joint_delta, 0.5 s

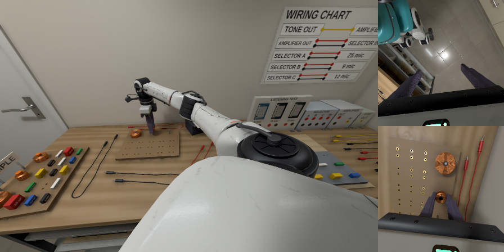R joints 77 46 -60 39 -112 96 -40, 565 -525 919, 0 0 -100, 49 -87 0, 33. L joints 144 77 -102 126 125 -115 55, 270 330 1142, 0 0 -100, 0 100 0, 128. Torso joints 371. Base. Head -64 35. Camera 108 -79 1358, 36 -74 -57, -90 -44 0

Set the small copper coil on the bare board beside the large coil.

R476496499491504472497467 B500500500 E500500
